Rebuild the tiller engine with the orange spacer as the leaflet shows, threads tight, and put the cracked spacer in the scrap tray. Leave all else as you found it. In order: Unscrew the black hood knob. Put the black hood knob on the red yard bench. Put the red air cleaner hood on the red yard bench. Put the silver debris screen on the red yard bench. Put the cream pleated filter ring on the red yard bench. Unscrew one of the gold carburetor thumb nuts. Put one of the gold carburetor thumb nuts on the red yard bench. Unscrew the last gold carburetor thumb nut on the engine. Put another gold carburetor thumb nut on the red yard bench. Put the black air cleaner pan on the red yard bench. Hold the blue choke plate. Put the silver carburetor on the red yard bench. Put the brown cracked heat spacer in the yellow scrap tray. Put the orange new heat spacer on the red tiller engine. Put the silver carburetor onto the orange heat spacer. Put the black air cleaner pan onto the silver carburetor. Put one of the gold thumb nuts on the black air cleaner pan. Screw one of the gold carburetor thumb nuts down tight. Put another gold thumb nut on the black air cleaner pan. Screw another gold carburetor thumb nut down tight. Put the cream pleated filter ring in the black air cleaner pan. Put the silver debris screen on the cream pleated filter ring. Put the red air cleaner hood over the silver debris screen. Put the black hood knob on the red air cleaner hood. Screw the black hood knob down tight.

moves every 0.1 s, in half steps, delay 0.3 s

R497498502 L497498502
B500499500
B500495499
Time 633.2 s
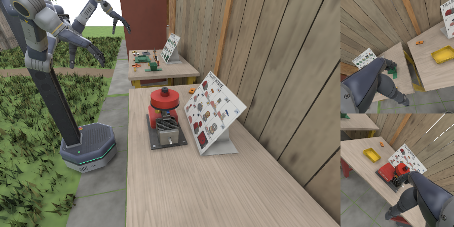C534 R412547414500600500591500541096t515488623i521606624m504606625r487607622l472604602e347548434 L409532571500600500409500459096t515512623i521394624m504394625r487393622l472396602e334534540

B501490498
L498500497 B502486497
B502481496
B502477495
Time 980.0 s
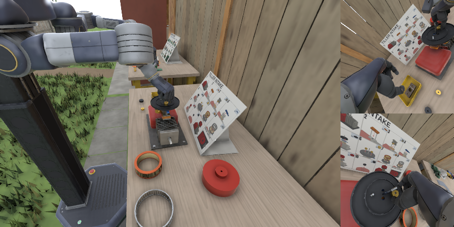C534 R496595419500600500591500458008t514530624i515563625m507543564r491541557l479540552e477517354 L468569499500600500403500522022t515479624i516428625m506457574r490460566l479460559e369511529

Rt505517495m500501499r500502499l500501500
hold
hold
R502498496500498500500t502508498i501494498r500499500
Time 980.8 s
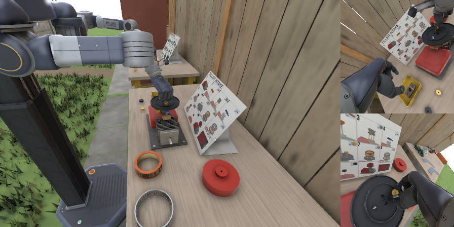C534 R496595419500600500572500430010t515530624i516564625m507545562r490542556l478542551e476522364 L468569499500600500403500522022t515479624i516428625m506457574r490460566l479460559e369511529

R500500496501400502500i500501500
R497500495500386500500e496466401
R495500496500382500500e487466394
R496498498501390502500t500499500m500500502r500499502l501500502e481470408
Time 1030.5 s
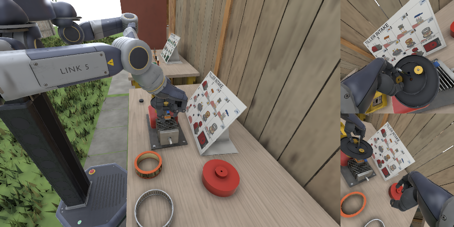C534 R500569352500600500580500560021t514521625i516572625m507543574r490541566l478539560e424517281 L492594436499600501402500482008t516470624i515437625m506457570r490460562l479461556e441514500

L496498500497552499500t500489497i502514496m500500497r500499498l500499498e495450489
L497498502498542501500t500490497i501514496m500500497
L498498501498534501500t501491497m500499498r499499498l500499498
L498498501499518498500t501491498i501513496l500499499
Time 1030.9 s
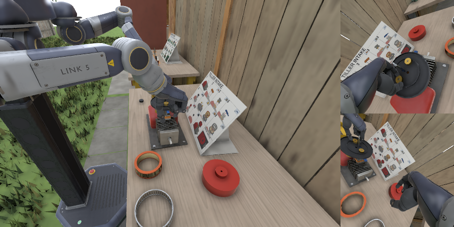C534 R500569352500600500580500560021t514521625i516572625m507543574r490541566l478539560e424517280 L492594436500600501410499544008t515469624i516436626m506457566r491460559l479460553e433505507

Lm500499499r500499499
Lr500498499
Lt500491498i502511497
L497498502498498501500t500495499i501506499r499500500
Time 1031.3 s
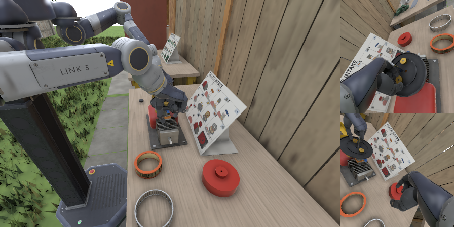C534 R500569352500600500580500560021t514521625i516572625m507543574r490541566l478539560e424517280 L492594436500600500424500565009t515469624i515436625m506456563r490459557l479458551e432502507

L497498502498496501500t500499500i500501500r500501500
L497498502500486500500t500501500i500499500e504498495
L496500500500472500500t500503500i500498500e503508501
L496500500500462500500t500504500i500497500e501528509
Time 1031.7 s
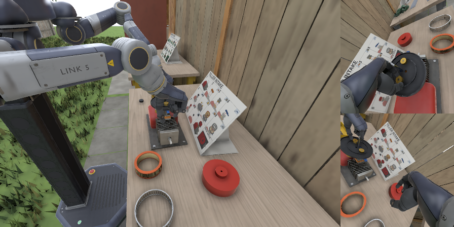C534 R500569352500600500580500560021t514521625i516572625m507543574r490541566l478539560e424517280 L492594436500600500423500564009t516470624i515436626m506455563r490457556l478458551e432502507

L497500499500450500500t500504500i500497500e503548512
L498498501500430500500
L500498500502414499500m500501503r500501502l500501501
L502498499502402499500t500501500m500501504l500502502e551540450
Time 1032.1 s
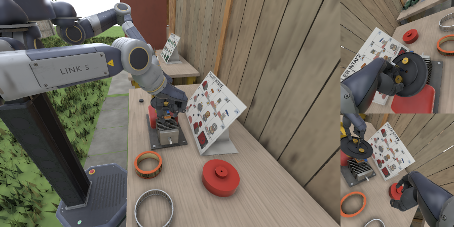C534 R500569352500600500580500560021t514521625i516572625m507543574r490541566l478539560e424517281 L492594436500600500413500549014t515472625i515432626m506455563r490458556l478458551e432505507

L499498498500390500500m500500506r500501506l501502503e563532424
L499498498500382500500i500500499m500500503r500501504l501501505
L497500499503382501500t500498500i500504499m500500507r500500507l501501506e559530403
L496500500503396501500t500494500i500506500e546516409
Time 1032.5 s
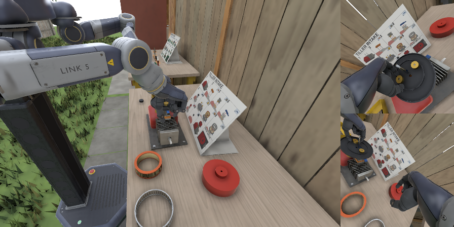C534 R500569352500600500580500560021t514521625i516572625m507543574r490541566l478539560e424517281 L492594436500600500401500489017t515475624i515430626m506456565r490459558l478459552e439516503

L494500499503416501500i500504500
L494500499501468502500t500499500i500501500l500500501
L497498502500530500500t500496498i500504498r500500499e493486519
L498498504500578500500t501490497i501511497m500500497r500500497l500500498
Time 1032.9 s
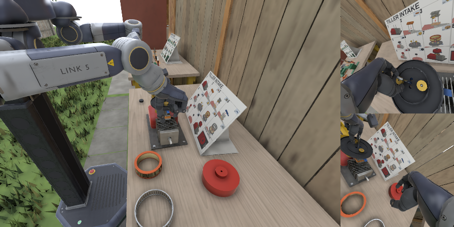C534 R500569352500600500580500560021t514521625i516572625m507543574r490541566l478539560e424517281 L493594436501600500443500418013t515473625i515433625m506457573r490460565l479461559e450521484

L497498502500606500500t501484495i502515495e462464577
L497498502500616500500m500500497r500500497l501500497e450460585
L496500500500618500500t500484495i502514496m500500497r500500497l501499497
L496500500500610500500m500500497r500500497e439470575
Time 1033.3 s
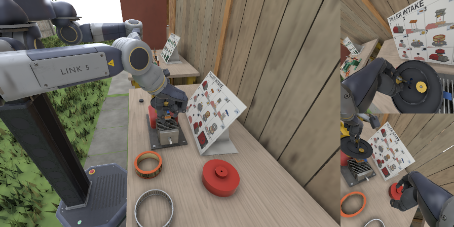C534 R500569352500600500580500560021t514521625i516572625m507543574r490541566l478539560e424517281 L492594436500600500433500425009t516470624i515436625m506456573r490460565l479461559e449520486

L496498500498596501500m500500497r500500497l500500498
L496500500498586501500t500488497i502512497l500500498e463458531
L496500500498570501500t500496499i501505499m500500501r500500501l501500500
L496500500498552501500t500501500i500500499l500500501e496456491
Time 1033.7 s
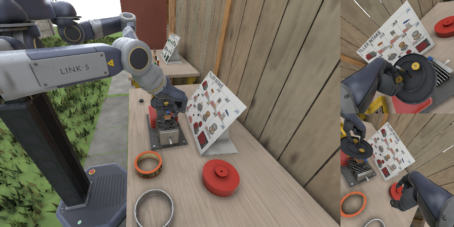C534 R500569352500600500580500560021t514521625i516572625m507543574r490541566l478539560e424517280 L492594436500600501400500502008t516469624i515436625m506456569r490460561l479460555e438513504

L497500502497542499500t500503500i500499500
L498498501499526498500t500504500i500498500l500500501e500488496
L498498501500492500500t500503500i500499500e504496495
L497500499500468500500e504516502
